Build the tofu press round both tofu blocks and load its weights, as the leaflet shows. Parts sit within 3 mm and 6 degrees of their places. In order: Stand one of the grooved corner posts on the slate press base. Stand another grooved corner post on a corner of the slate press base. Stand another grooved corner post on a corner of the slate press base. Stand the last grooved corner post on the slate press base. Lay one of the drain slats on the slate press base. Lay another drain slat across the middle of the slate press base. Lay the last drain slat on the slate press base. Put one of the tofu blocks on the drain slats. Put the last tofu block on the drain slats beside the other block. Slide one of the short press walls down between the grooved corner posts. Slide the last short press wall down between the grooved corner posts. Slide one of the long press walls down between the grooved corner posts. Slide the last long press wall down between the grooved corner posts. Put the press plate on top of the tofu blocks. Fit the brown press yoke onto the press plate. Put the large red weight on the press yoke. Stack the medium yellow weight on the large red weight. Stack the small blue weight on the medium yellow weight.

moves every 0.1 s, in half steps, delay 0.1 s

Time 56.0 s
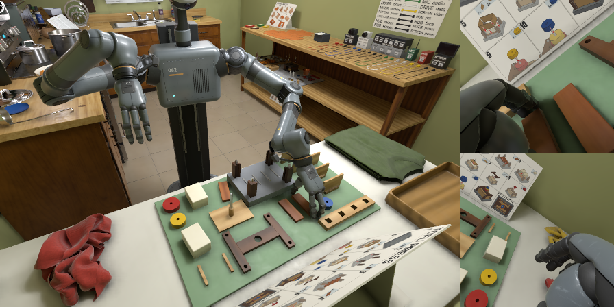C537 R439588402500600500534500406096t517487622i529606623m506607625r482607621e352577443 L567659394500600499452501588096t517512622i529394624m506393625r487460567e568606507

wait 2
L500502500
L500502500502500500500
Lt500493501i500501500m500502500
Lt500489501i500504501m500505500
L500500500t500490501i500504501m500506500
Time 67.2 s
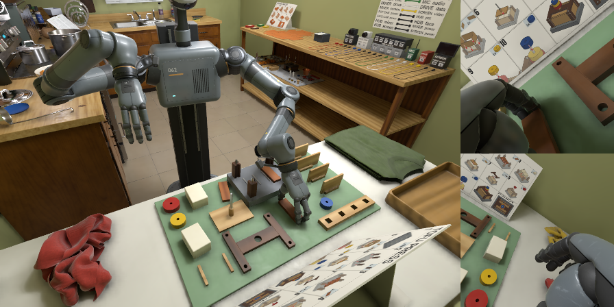C537 R439587402500600500534500406096t517487622i529606623m506607625r482607621e352577443 L554659387501600499451501587093t516508623i529399625m506400625r487460562e563607498

hold
hold
L502488500r500499497
L500468502
L495442506
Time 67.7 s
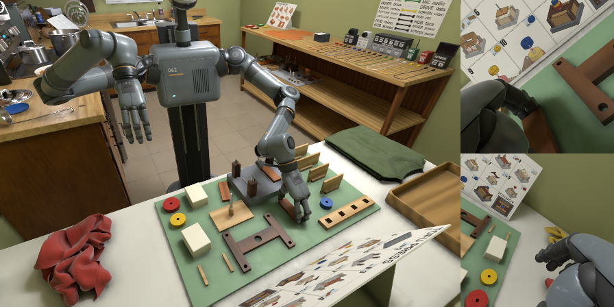C537 R439588402500600500534500406096t517487622i529606623m506607625r482607621e352577443 L554658387501600499452501587093t516508623i529399625m506400625r487460559e563607498

L486426517
L475426534r500498499
L463436551500500502500e525476530
L456456566500500502500
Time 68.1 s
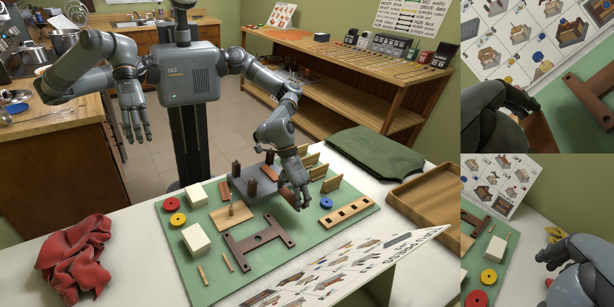C537 R439588402500600501534500406096t517487622i529606623m506607625r482607621e352577443 L550642393501600498452502587093t516508623i529399625m506399625r487458557e568602503

L449476574
L445498577
L445512577500500502500
L452526570
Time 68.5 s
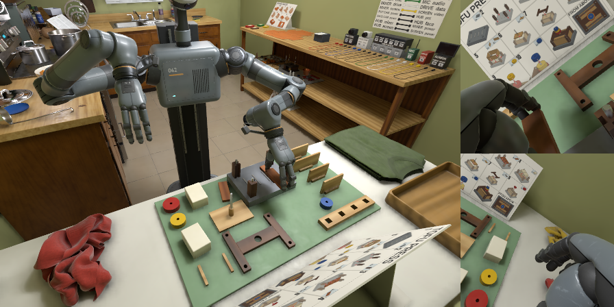C537 R439587402500600501534500406096t517487622i529606623m506607625r482607621e352577443 L539638409500600498451502587093t516508623i529399625m506399625r486457556e571602513

L461536559e505510535
L472536540
L486530519
L493518507
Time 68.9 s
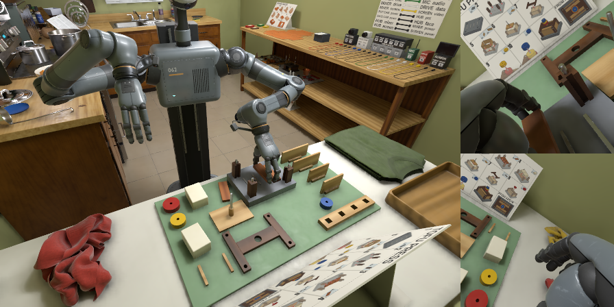C537 R439587402500600500534500406096t517487622i529606623m506607625r482607621e352577443 L532645420500600497451502587093t516508623i529399625m506399625r486457556e572605518

hold
hold
hold
L500504500t502486502
L500508500500498500500
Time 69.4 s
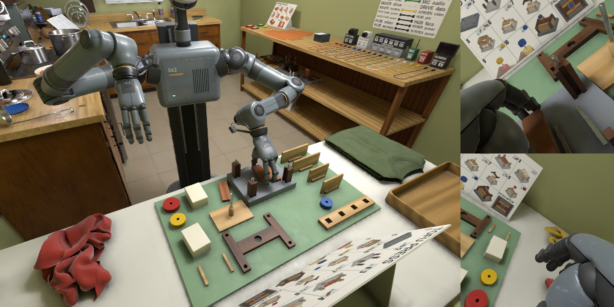C537 R439587402500600500534500406096t517487622i529606623m506607625r482607621e352577443 L531647420499600498451502587093t516508623i529399625m506399625r486457556e572605518

L500516500
L500522500502498500500
L500520502
L500512502500500500500
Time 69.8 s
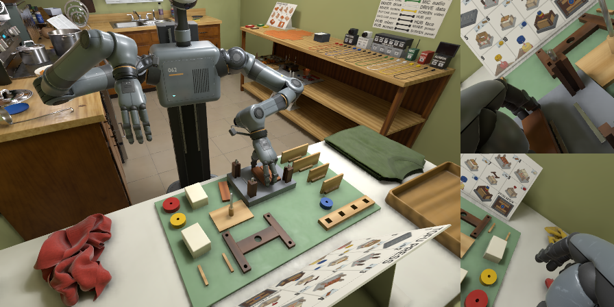C537 R439588402500600500534500406096t517487622i529606623m506607625r482607621e352577443 L531650420499600499450501587092t518508623i529399625m506400625r486457556e571607518

hold
hold
hold
Lt500490502i499506501m500506500
Lt500497501i500502501m500502500
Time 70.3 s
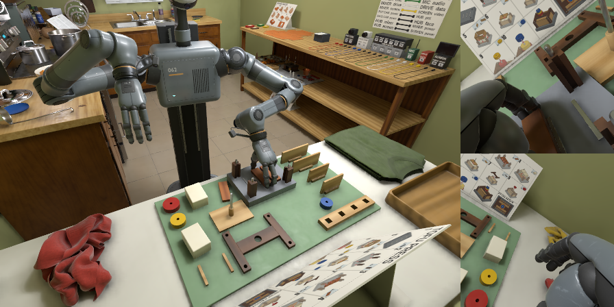C537 R439587402500600500534500406096t517487622i529606623m506607625r482607621e352577443 L531651420500600498450502587092t518508623i529399625m506400625r486457556e571607518

Lt500501500i500499500m500499500
Lt500501500i500499500m500498500
Lt500501500i500499499m500498500
Lt500502500i500498500m500497501
Lt500505499i500497499m500495501r500501502
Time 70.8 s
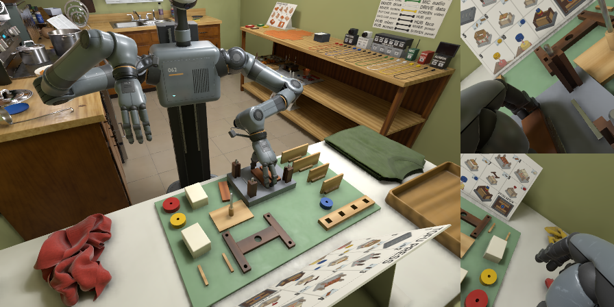C537 R439587402500600500534500406096t517487622i529606623m506607625r482607621e352577443 L531651420499600498450501587096t517511622i529398625m506398625r486457556e571607518

Li500496499m500494500r500501505
L502502498t500502499m500494499r500501505
Lt500499500r500501505
Lr500501505
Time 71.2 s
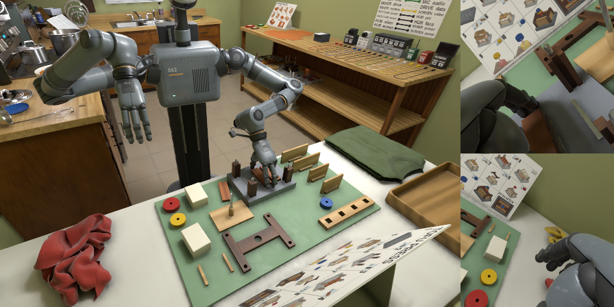C537 R439588402500600500534500406096t517487622i529606623m506607625r482607621e352577443 L531651420500600498450501587096t517514621i529395624m506392625r487458562e571607518

Lr500501504
Lr500501503
hold
Lr500500501
Lm500501500
hold
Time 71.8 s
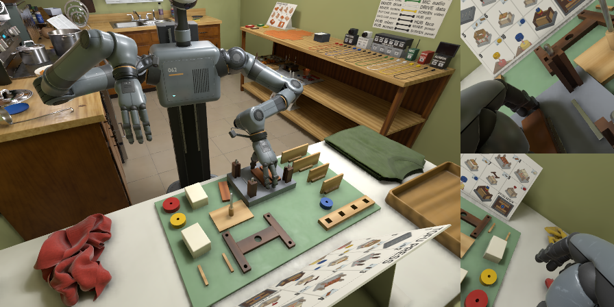C537 R439587402500600500534500406096t517487622i529606623m506607625r482607621e352577443 L531651420499600498450501587096t517513622i529395624m506393624r487460566e571607518

hold
Lm500501500
Lm500502500
Lm500501500
hold
hold
hold
hold
hold
hold
hold
L500498500
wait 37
R491502487500502500500 L500482502
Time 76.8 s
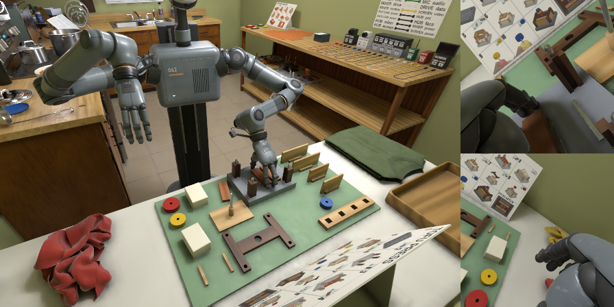C537 R439588402500600500534500406096t517487622i529606623m506607625r482607621e352577443 L531651420499600498450501587096t517513622i529395624m506393624r487460566e571607518

R481506468500506500500 L500460500
R468512449500508500500 L495440493498498498500
R458518432500510500500 L485430485494496495500e502480472
R451524421500514500500 L471432461485492491500
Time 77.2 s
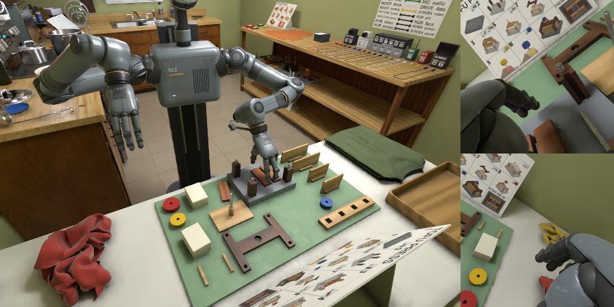C537 R435589394500600501529501404096t517487622i529606623m506607625r482607621e350577445 L531641419500600497449503586096t517513622i529395624m506393624r487460566e571605517

R451528419498514500500 L457442440477490486500
R455534424498512500500 L448464427474486482500
R460538432498510500500 L444486425472486479500
R474536455498508500500 L445506423472486477500
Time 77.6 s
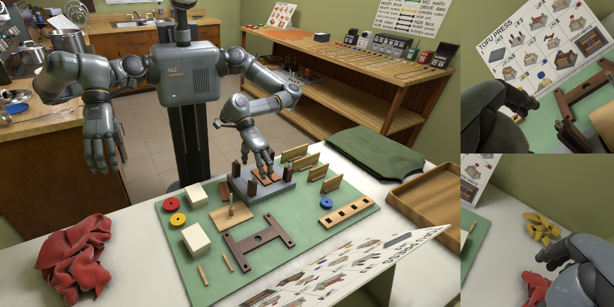C537 R423597375501600501519500402096t517487622i529606623m506607625r482607621e349579446 L520631403515596478443526578096t517513622i529395624m506393624r487460566e562607497

R486528479 L446520425474486478500e433512422
R495516493 L450536431476486478500e432512432
L455550442478490482500e432518448
L471552461485494489500e452520472
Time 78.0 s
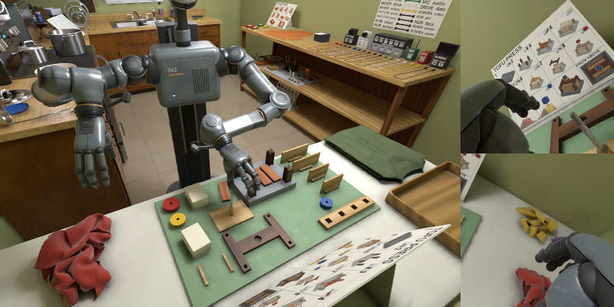C537 R421601372501600500517500402096t517487622i529606623m506607625r482607621e348580447 L509638388533587464442549565096t517513622i529395624m506393624r487460566e547610482

L489542483493498493500e475514490
L498526496
hold
hold
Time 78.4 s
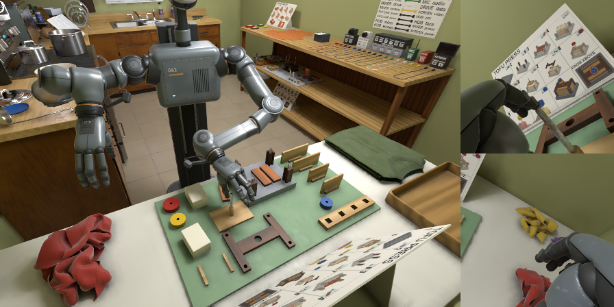C537 R422601372501600500517499402096t517487622i529606623m506607625r482607621e348580447 L508643385536585461443553563096t517513622i529395624m506393624r487460566e543612481

R500500500
hold
hold
hold
R502498500
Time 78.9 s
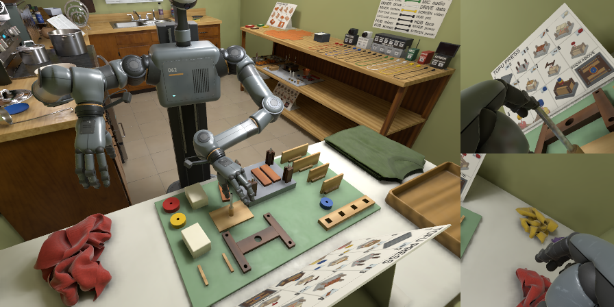C537 R422601372501600500517500402096t517487622i529606623m506607625r482607621e348580447 L508643385536585462443552563096t517513622i529395624m506393624r487460566e544612481

hold
hold
hold
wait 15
L500512502
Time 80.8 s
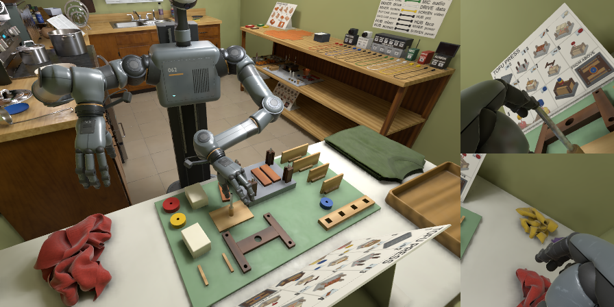C537 R422601372501600500517500402096t517487622i529606623m506607625r482607621e348580447 L508643385536585462443552563096t517513622i529395624m506393624r487460566e544612481

L500522502500498500500
L500524500
L500522500
L502518500
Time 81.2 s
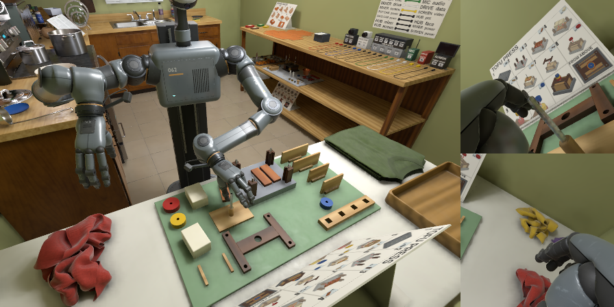C537 R422601372501600500517500402096t517487622i529606623m506607625r482607621e348580447 L508648385536585462442552562096t517513622i529395624m506393624r487460566e543614481

L500510502
L497504506
L497502510
L497500514
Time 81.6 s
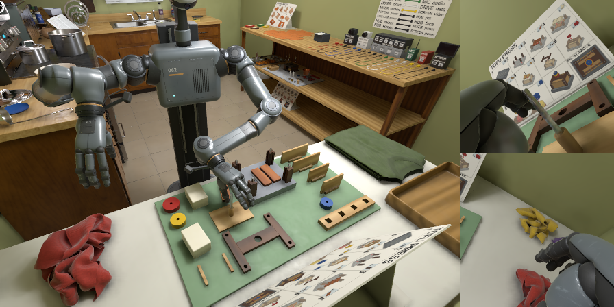C537 R422601372501600500517500402096t517487622i529606623m506607625r482607621e348580447 L508650386536585462442552562096t517512622i529395624m506393624r487460566e542615482

L496498518
L499488510
L502478500e508488497
L500468500500502502500e510484495
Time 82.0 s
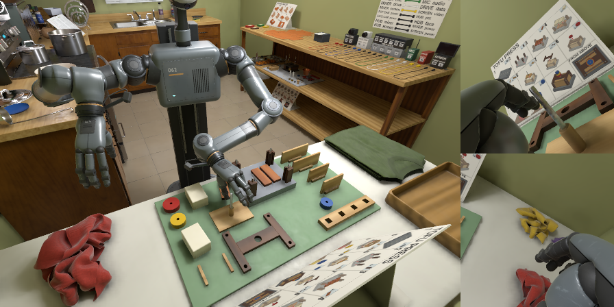C537 R422601372501600500517499402096t517487622i529606623m506607625r482607621e348580447 L508647388536585462442552562096t517512622i529395624m506393624r487460566e544614483

L495462506502504504500
L493458515509510507500
L490456525515516511500
L487462531517522514500
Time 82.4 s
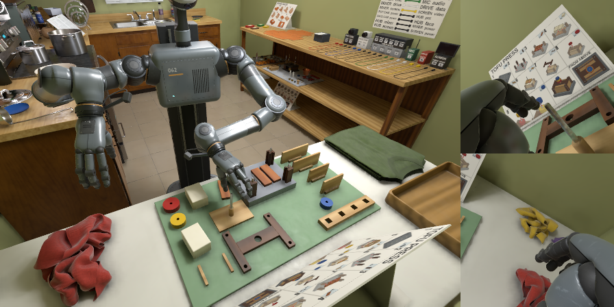C537 R422601372501600500517500402096t517487622i529606623m506607625r482607621e348580447 L506639391528589465444545570096t517512622i529395624m506393624r487460566e548611484

L487474535519524514500
L485484535521522514500e530486521
L483492533521522512500
L483498533521524512500
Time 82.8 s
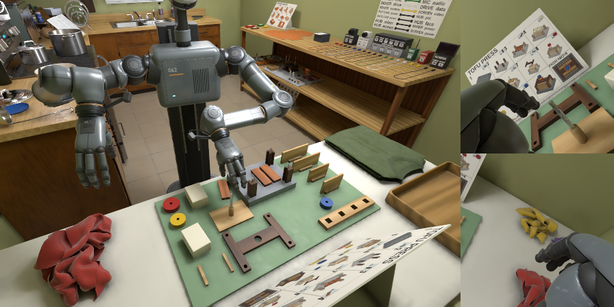C537 R422601372501600500517500402096t517487622i529606623m506607625r482607621e348580447 L502635399513596475454529584096t517512622i529395624m506393624r487460566e555609489

L485508533523524510500
L485516533523524510500
L483528531523524510500
L485546529522520506500
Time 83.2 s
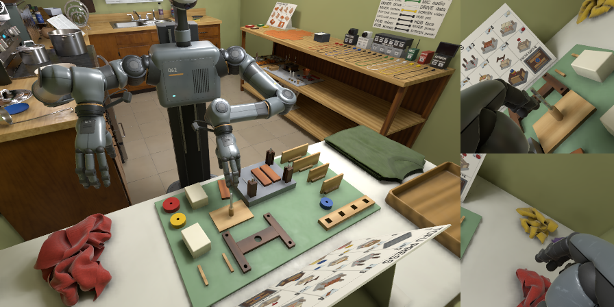C537 R422601372501600500517500402096t517487622i529606623m506607625r482607621e348580447 L498639407503600490470510595096t517512622i529395624m506393624r487460566e559609493

L488556523516516505500
L493552513510510503500e503508512
L497538506
L500518502
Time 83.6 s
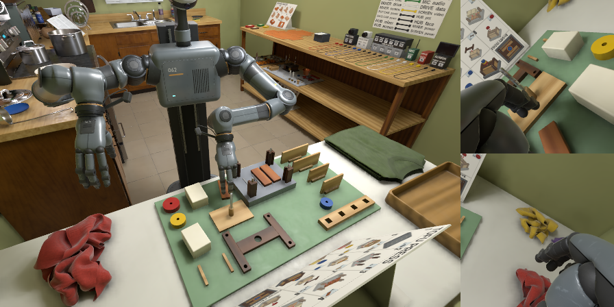C537 R422601372501600500517499402096t517487622i529606623m506607625r482607621e348580447 L496649411500600498478502597096t517512622i529395624m506393624r487460566e559611496

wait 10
L500500500
hold
hold
hold
hold
hold
hold
L500512498502502500500
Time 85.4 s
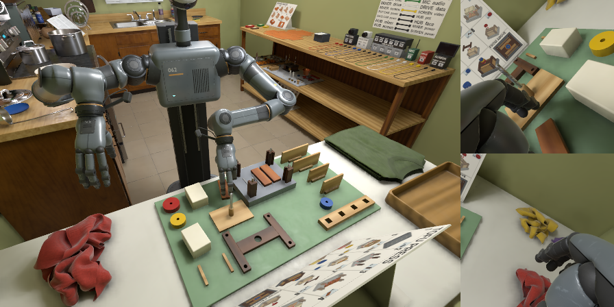C537 R422601372501600500517500402096t517487622i529606623m506607625r482607621e348580447 L496650411500600498477502597096t517512622i529395624m506393624r487460566e559611496

L500526498
L500532498
L500530500
L500524500
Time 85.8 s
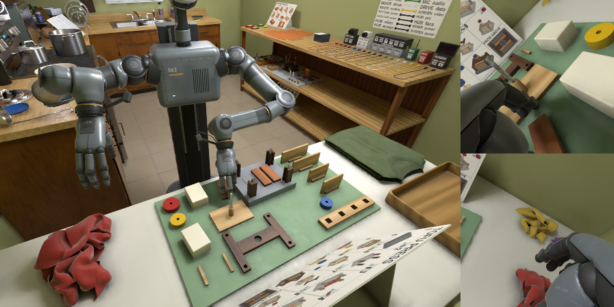C537 R422601372501600500517500402096t517487622i529606623m506607625r482607621e348580447 L496656411500600499478501598096t517512622i529395624m506393624r487460566e558613497

L500518500
L500512500
L502508500
hold
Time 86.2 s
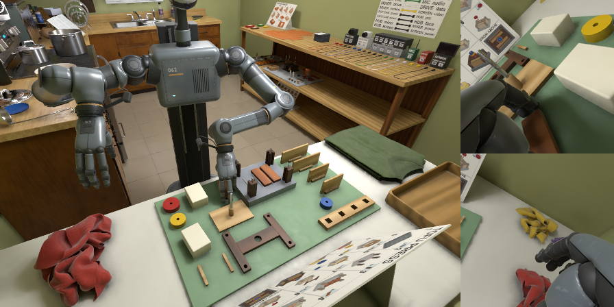C537 R422601372501600500517499402096t517487622i529606623m506607625r482607621e348580447 L496659410500600499478501598096t517512622i529395624m506393624r487460566e558614497

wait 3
Lm500500501
Lt499496502i500501501m500502501
Lt499488502i500505501m500506501
L500502500m500505500
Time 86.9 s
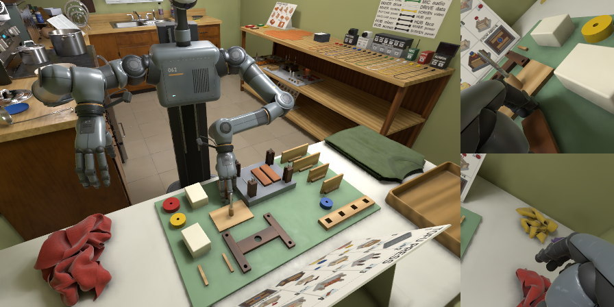C537 R422601372501600500517499402096t517487622i529606623m506607625r482607621e348580447 L496659411500600499478501598096t517511622i529396624m506393625r487460566e558614498

Lt500496501
Li500502501m500505500
Lm500506500
hold
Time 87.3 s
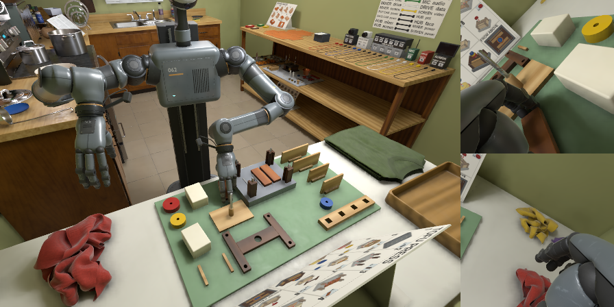C537 R422601372501600500517500402096t517487622i529606623m506607625r482607621e348580447 L496659410500600499478501598095t516508623i529397624m506395624r487460566e558614497

Lt501497501m500501501
Lt501492502i500504501m500503501r500500499
Lt501487502i500507502m500505501r500500497
Lt500485502i499508502m500507500
Lm500507501r500500497
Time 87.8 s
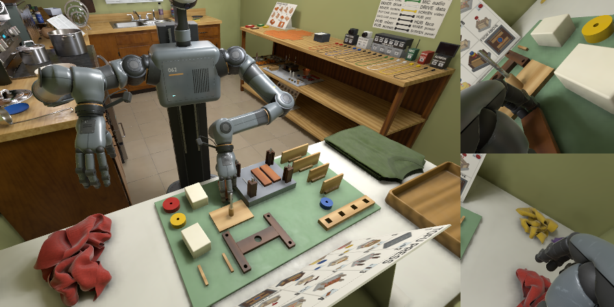C537 R422601372501600500517499402096t517487622i529606623m506607625r482607621e348580447 L496659410500600499478501598093t516506623i529397624m506398624r487459564e558614497

Lr500500497
hold
Lr500500497
hold
Lr500500497
hold
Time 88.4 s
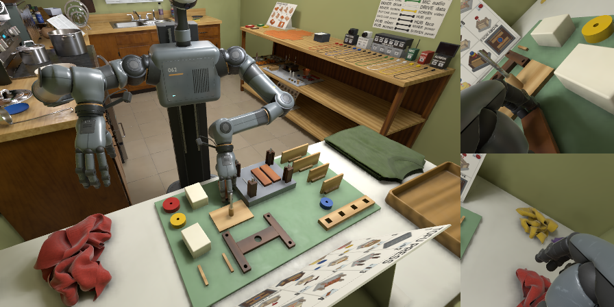C537 R422601372501600500517499402096t517487622i529606623m506607625r482607621e348580447 L496659411500600499478501598092t516506623i529397624m506397625r487459559e558614497

hold
L502484500t501486502r500499499
L502464500
L502436500e511472489
L502414502500498502500r500499499e513464485
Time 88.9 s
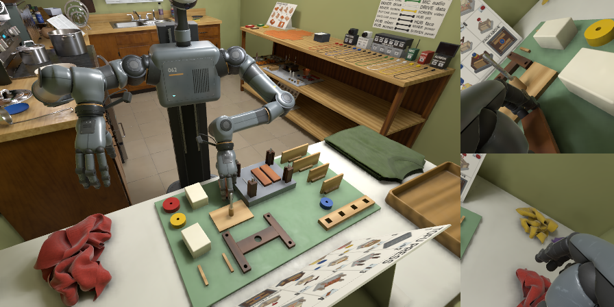C537 R422601372501600500517500402096t517487622i529606623m506607625r482607621e348580447 L496654411500600499478501598092t516506623i529397624m506398625r487459558e559611496

L506400503
L512396503500496500500
L516396503502494500500
L524400504502492500500
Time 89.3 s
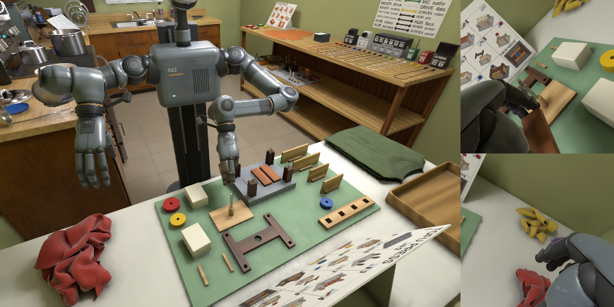C537 R422601372501600500517500402096t517487622i529606623m506607625r482607621e348580447 L498632411499600499476501597092t516506623i529397624m506398625r486458557e561604493

L534402507500490500500e515456493
L543412510500486500500
L561444515500480500500
L575486517500476502500
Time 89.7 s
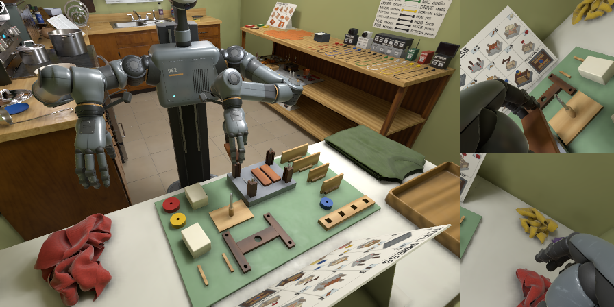C537 R422601372501600500517500402096t517487622i529606623m506607625r482607621e348581447 L506612413499600499467501594092t516506623i529397624m506398625r486458557e565596494

L567536514500480502500
L549576508500486500500
L532598507500490498500
L518602504500494500500e505530537
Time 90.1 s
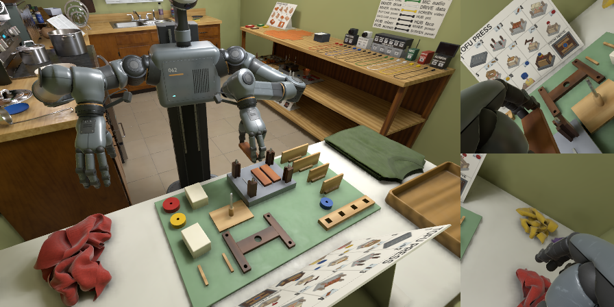C537 R422601372501600500517499402096t517487622i529606623m506607625r482607621e348581447 L519619415498600498455501589092t516506623i529397624m506398625r486458557e568599502

L510598503500496500500e501528530
L508588503e496530524
L504568502e495524516
L500544500e497514510
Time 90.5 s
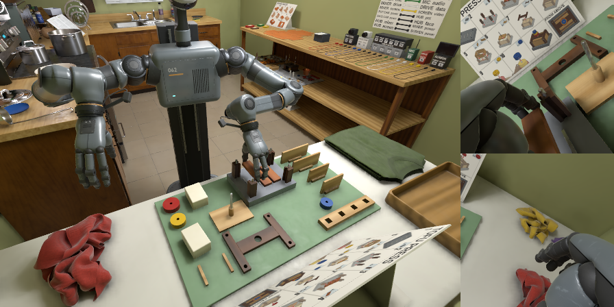C537 R422601372501600500517500402096t517487622i529606623m506607625r482607621e348580447 L522641416498600499452500588092t516506623i529397624m506398625r486458557e568606508

L500522500
hold
hold
hold
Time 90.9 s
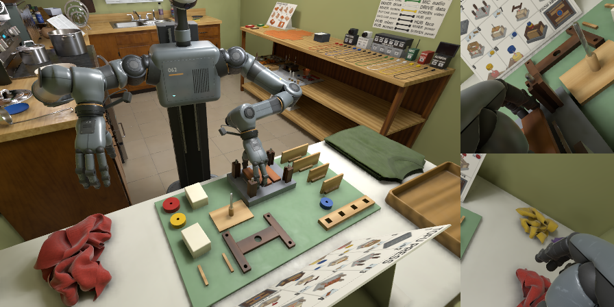C537 R422601372501600500517500402096t517487622i529606623m506607625r482607621e348580447 L522647416498600498452501588092t516506623i529397624m506398625r486458557e568608510

L498502498500498498500
L498508498502496496500
L498516498503498494500
L498520500t502487502i499508502r500499500
L500516500
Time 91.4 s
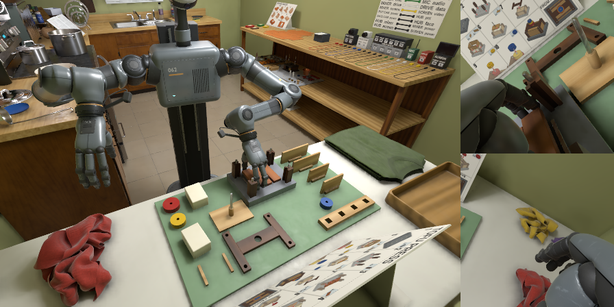C537 R422601372501600500517500402096t517487622i529606623m506607625r482607621e348580447 L522649416501600500450501587092t516506623i529397624m506398625r486458557e567609508

L500512500500498500500
hold
L500502500
hold
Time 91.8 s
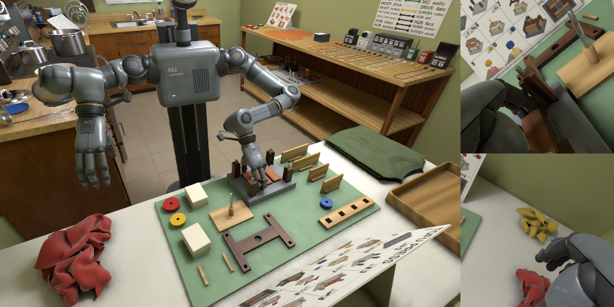C537 R422601372501600500517499402096t517487622i529606623m506607625r482607621e348580447 L522651415502600499450501586092t517506623i529397624m506398625r486457557e566610508

hold
Lt500493501i500504501m500503500
Lt499500500i500501500m500501500
L500500500t500501500i500499500m500499500
Lt500501500i500498499m500498500
Lt501501500i500498499m500497500
Lt501502500i500498499m500497500
Lt501505499r500502504
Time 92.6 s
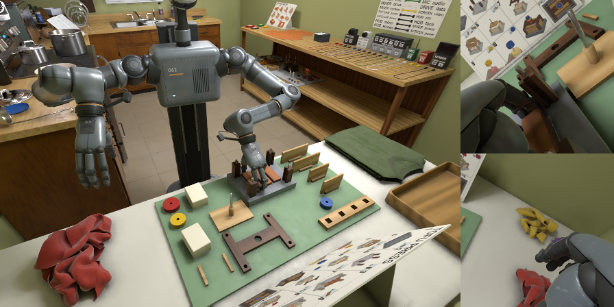C537 R422601372501600500517500402096t517487622i529606623m506607625r482607621e348580447 L522651415502600499450501586096t516510623i529397624m506395625r486457557e566610508

L500500502i500496499m500498500r500502506
Li500495498r500502507
Lt500499500i500497499r500501505
Lt500499500r500501504
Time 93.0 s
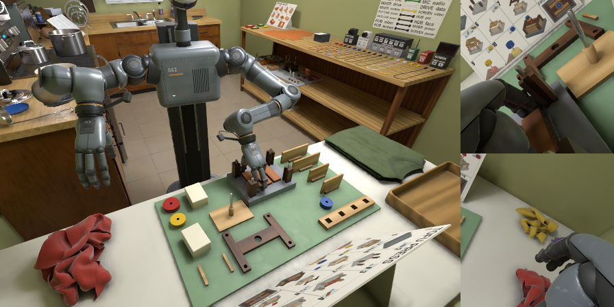C537 R422601372501600500517500402096t517487622i529606623m506607625r482607621e348580447 L522651416502600500450501586096t517514622i529394623m506393625r487459562e566610508

hold
L500498500
Li500501500r500500501
hold
